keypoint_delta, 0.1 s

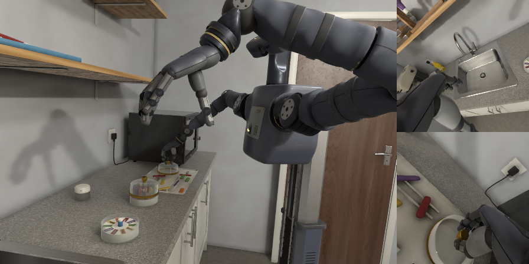R -160 396 1510, 0 100 0, -100 0 0, 16, tips 15 30 125, 22 61 125, 3 62 126, -13 55 122, -28 58 109. L -35 42 479, 0 100 0, 99 0 17, 96, tips 15 12 123, 21 -106 124, 4 -106 125, -13 -107 122, -28 -104 102. Base. Camera 463, 1 13 99, 100 -5 0

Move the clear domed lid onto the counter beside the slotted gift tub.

R500499500486500500515501500t500507498i500496499m500496499r500500500l500500500 L500500500 B500500500
